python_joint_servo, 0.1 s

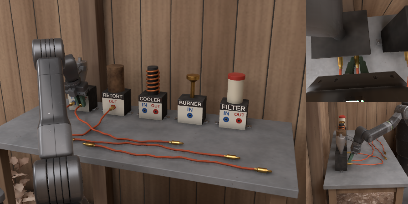R joints -61 59 44 -14 59 39, 527 610 47, 34 17 -93, 45 -89 0, 14. Torso joints 345. Base. Camera -312 -730 589, 66 68 -33, 71 -70 -1
arm.servo_j([-1.060, 1.033, 0.761, -0.247, 1.029, 0.682])
arm.gripper.move(0.014)
torso.move(0.345)
base.move(0.000, 0.000, 0.000)

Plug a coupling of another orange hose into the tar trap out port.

arm.servo_j([-1.059, 1.031, 0.764, -0.246, 1.028, 0.681])
arm.gripper.move(0.030)
